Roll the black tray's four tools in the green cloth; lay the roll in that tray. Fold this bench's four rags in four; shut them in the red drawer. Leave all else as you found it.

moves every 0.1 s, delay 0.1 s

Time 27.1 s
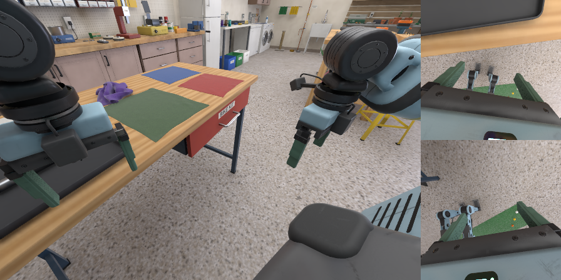C538 R559568320499600500580501560110e628542302 L452559294500600500580500560110e406517233 E463538

hold
E509499
E533498
E566495
E599493
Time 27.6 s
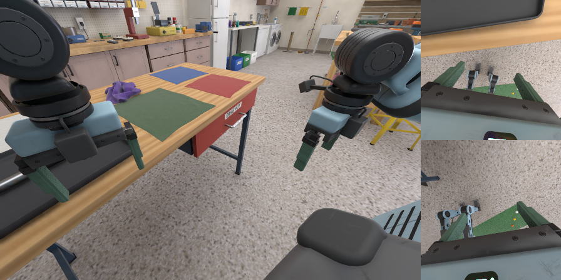C538 R568569313499600500586501550110e636542287 L459559299500600500586500551110e407517244 E469538

E623491
E632490
E626490
E605492
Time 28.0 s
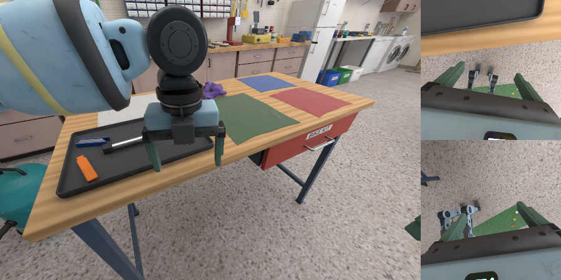C535 R603570266499600500600501499110e647543210 L501560310500600500600500500110e428518289 E500536

E571494
hold
hold
hold
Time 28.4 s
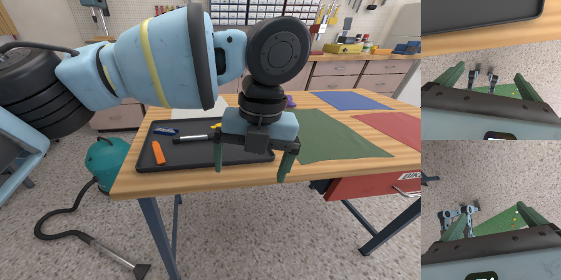C534 R609570241500600500597501475110e639543175 L521560307500600500597500476110e445519304 E514534

hold
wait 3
R500498500 L500498500
R500494500e500496500 L500494500e502504502
R500488500e500491500 L500488499e503503502
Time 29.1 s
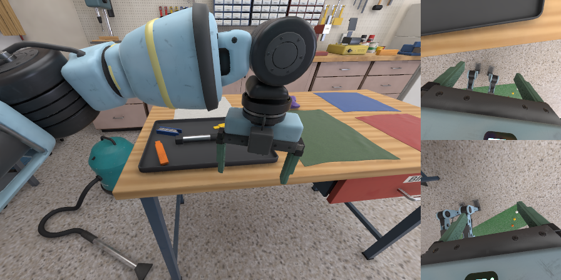C534 R609570240500600500597501475110e639543175 L521560307500600500597500476110e446519305 E514534

R500483500e501486500 L500483499e503499501
R500479499e500484502 L500478500501500500500e503494500
R500480499e500484501 L500479500e504493499
R500484500e500485500 L500484500e503492499
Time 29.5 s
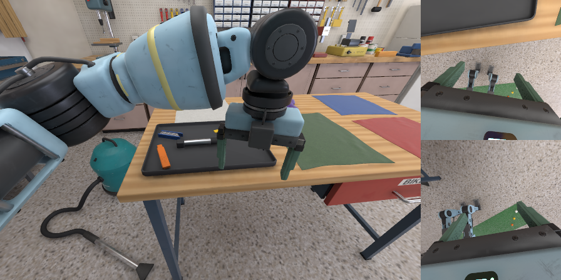C534 R610568242500600501597501475110e639542177 L522558309500600501597500476110e448524306 E514534

R500485501e500485500 L501485500e502491499
R500484501501500500500e500485500 L500485500e502490498
R500485500e500485499 L500485500e501490499
R500485500e500484499 L500484500e501490498
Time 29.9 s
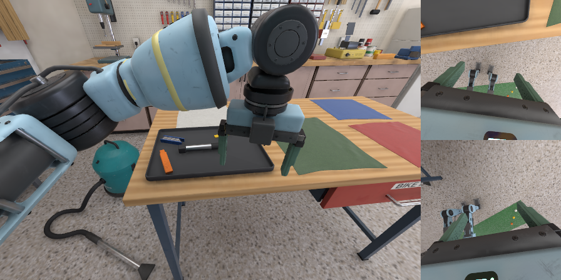C534 R610568244500600501597501475110e640542179 L522558310500600501597500476110e449526307 E514534

R500483500e500483500 L500483500e502488498
R500482500e500483500 L500483500e502488498
R500484500e500482500 L500483500e501488498
R500482500e500481500 L500481500e502487498
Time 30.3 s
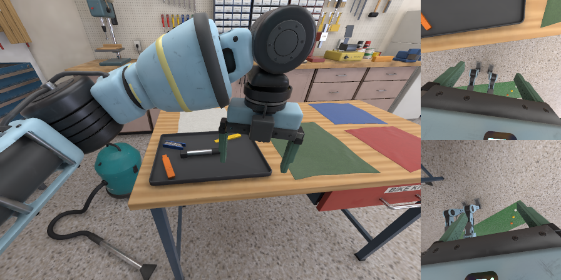C534 R611568246500600501597501475110e640542181 L523557312500600501597500476110e450528308 E514534

R500481500e500481500 L500481500e502486498
R500480500e500480500 L501481500e502485497
R500480500e500479499 L500481500e502485497
R500479500e499478499 L500479500e501484497
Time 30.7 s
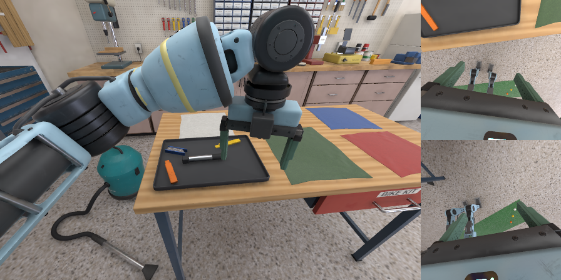C534 R611568248499600501597501475110e640542183 L524558315500600501597500476110e452530309 E514534

R500478500e499477499 L500477500e502483497
R500478500e499476498 L500477500e502483496
R500478500e499475498 L500478500e502482496
R500478500e499474497 L500479500e501483495
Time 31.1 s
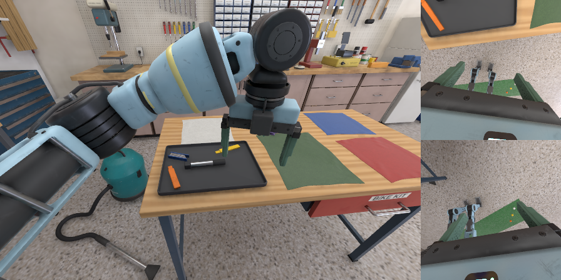C534 R612569251499600501597501475110e641542186 L524558318500600501597500476110e454533311 E514534

R500479500500500499500e499472496 L500479500e502483495
R500482500e498471495 L500483500e501485494
R500487500e498473494 L501488501e501489494
R500493500499500500500e498479495 Le502497497
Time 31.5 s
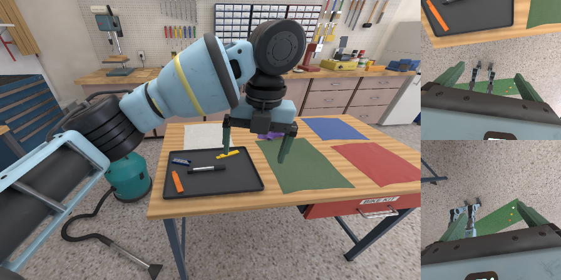C534 R613572256500600501597500475110e642542189 L526562323500600501597500476110e456538313 E514534

R500500500e499490498 L500501501499500500500
hold
hold
hold
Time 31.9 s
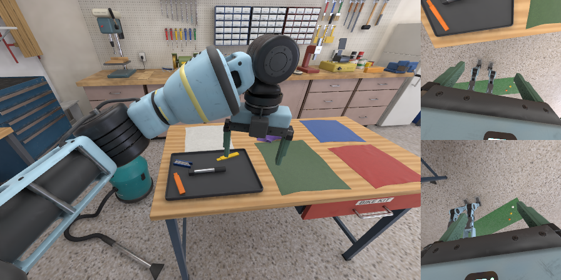C534 R613574258500600500597500475110e642542189 L526564325500600500597500476110e457541314 E514534

hold
L500499500
B502498502
B506494504
B510489507
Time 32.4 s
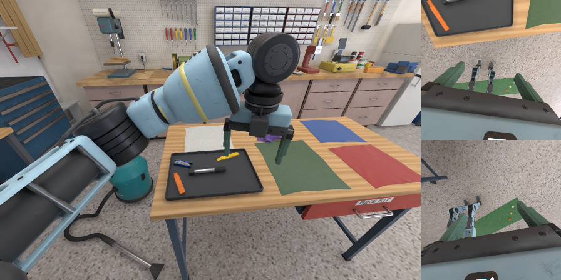C534 R614574258500600501597500475110e643542190 L526564325500600500597500476110e457541315 E514534

B513485510
B516481513
B520477515
B523474517
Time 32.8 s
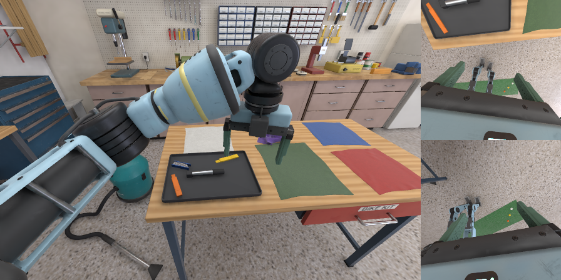C534 R613574258500600501597500475110e642542190 L526564325500600500597500476110e457541315 E514534

B526472519
B528469521
B530467522
B531465523
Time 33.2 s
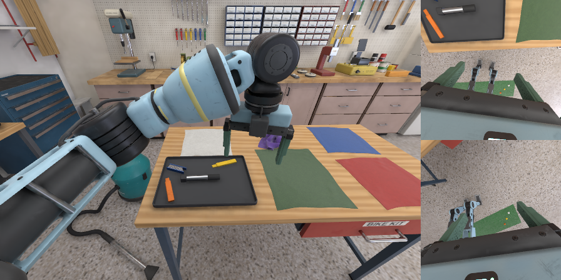C534 R613574257500600500597500475110e644542192 L526564325500600500597500476110e458541315 E514534

B533464525
B534463525
B534463525
B534462525
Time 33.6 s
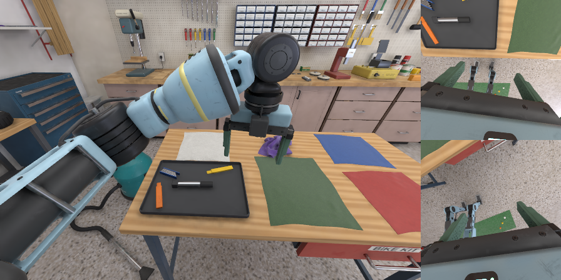C534 R613574257500600500597500475110e644542192 L526564325500600500597500476110e458541315 E514534

B534462526
R501500500 B533464525
B531466523
B529467522
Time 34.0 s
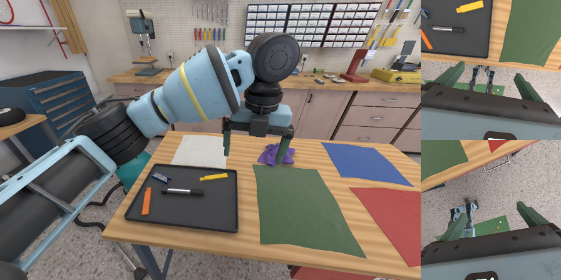C534 R613574258500600500597500475110e641542189 L526564325500600500597500476110e456541314 E514534

B528469521
B525473519
B522476516
B519479514
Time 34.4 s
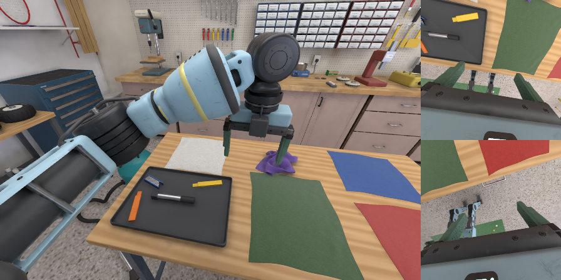C534 R613574257500600500597500475110e641542189 L526564325500600500597500476110e456541314 E514534

B516482512
B512486510
B508490506
B505494503
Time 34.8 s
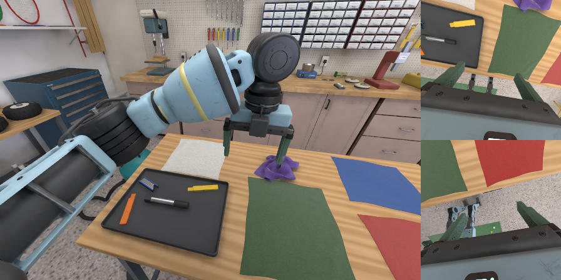C534 R613574257500600500597500475110e642542190 L526564325500600500597500476110e456541314 E514534

hold
hold
hold
hold
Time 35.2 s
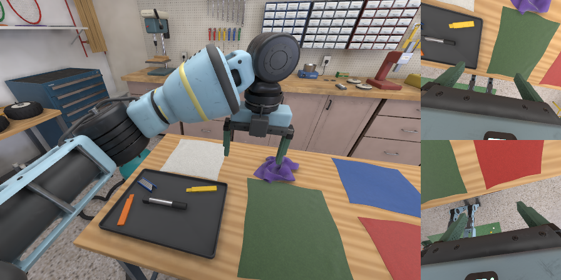C534 R614574258500600500597500475110e642542189 L526564325500600500597500476110e457541314 E514534

hold
E500501
E488513
E466535
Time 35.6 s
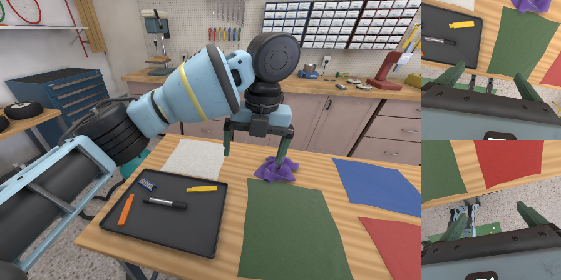C534 R614574258500600500597500475110e642542190 L526564325500600500597500476110e456541314 E514535

E446554
E443557
E459540
hold
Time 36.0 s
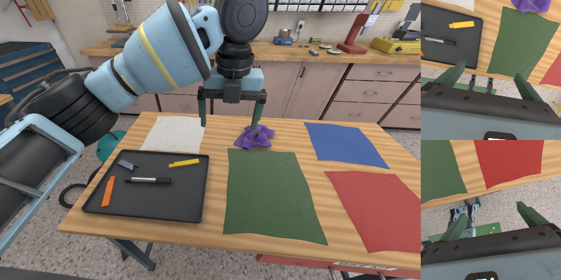C546 R605569282500600500600500495110e646537221 L506560330500600500600500496110e440537306 E503546

hold
hold
hold
hold
hold
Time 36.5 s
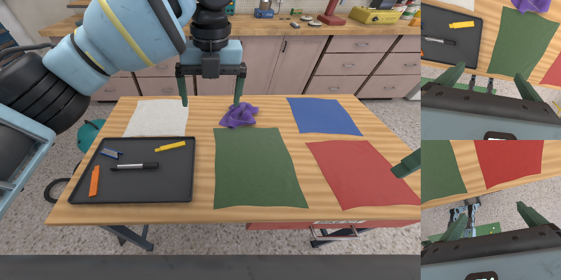C548 R603568287500600500600500500110e647537228 L501559330500600500600500500110e436536303 E500549

B501499500
B509495501
B522487501
B535479502
B540475502
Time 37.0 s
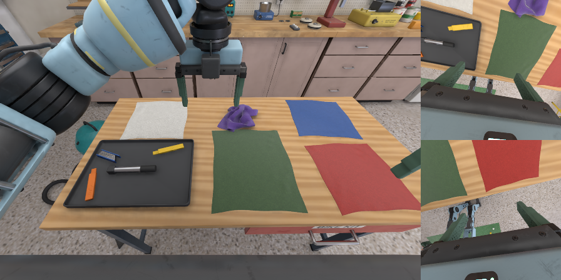C548 R603568287500600501600500500110e648537229 L501558331500600501600500500110e437536304 E500549

B537477502
B526484502
hold
hold
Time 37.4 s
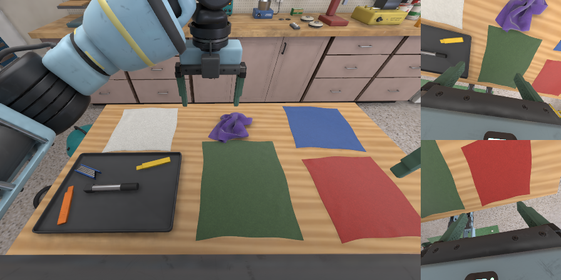C549 R602569287499600500600501500110e646536227 L501559330500600499600500501110e435536302 E500549

hold
hold
hold
hold
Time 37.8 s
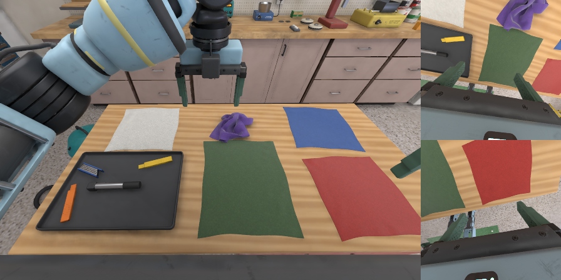C548 R602568287500600500600500500110e647537228 L501559330500600500600500500110e436536303 E500549

hold
hold
hold
hold
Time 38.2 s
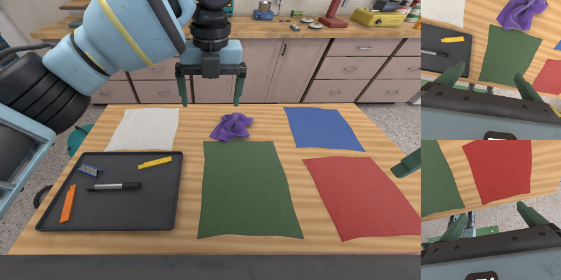C548 R603568287500600500600500500110e647537228 L501559330500600500600500500110e436536303 E500549

L494503498500503500497e492497500
L487505495500506500493e483494499
L482507494500509500500e475494497
L480509493500511500495e473494496
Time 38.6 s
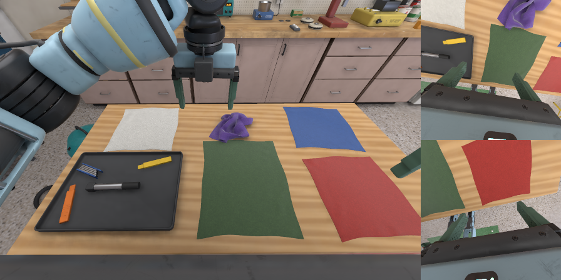C548 R603568287500600501600500500110e647537228 L495561328500600500600500490098e430534303 E500549

L477511492500512500500e470493495
L474512491500513500494e466490492
L471514490499515500500e465489490
L470514490499516500494e465496489
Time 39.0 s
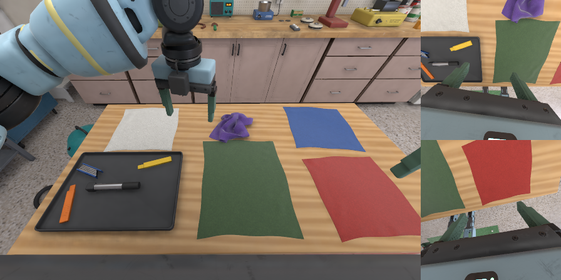C548 R603568287500600501600500500110e647537228 L486566325500600500596500473092e415530299 E500549

L468516489500517500500e465506489
L468516489500518500494e468512489
L467518489500518500500e468513487
L466518489500518500494
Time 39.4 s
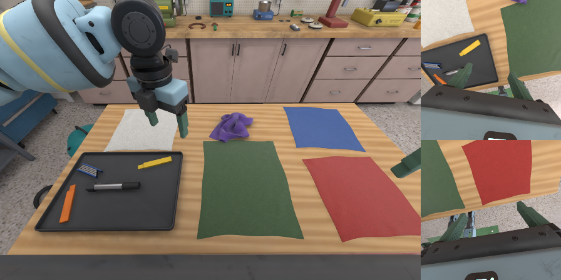C548 R603568287500600501600500500110e647537228 L472573320500600500586500448080e401534294 E500549

L466519489500519500500
L467519489499519501494
L468519489499519501500
L469519490500518500495
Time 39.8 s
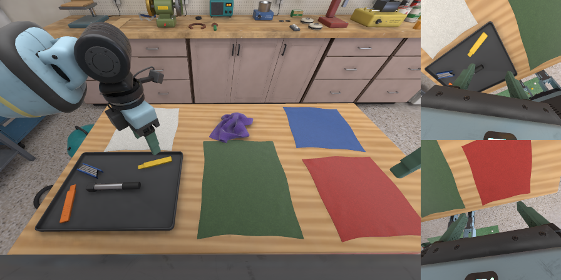C548 R603569287500600500600500500110e647537228 L457582316500600500568500426068e387540286 E500549

L470519491500518500500
L471518491500517500497
L474519492500516500500
L476519493500516500496
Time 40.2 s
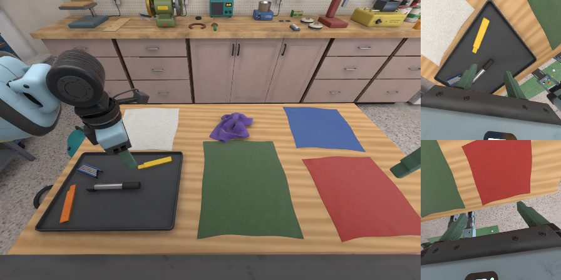C548 R603569287500600501600500500110e647537228 L445590312500600500547500412060e377545277 E500549

L477519493500516500500
L477521493500516500500
L478523494500516500500e485504480
L478524494500517501495
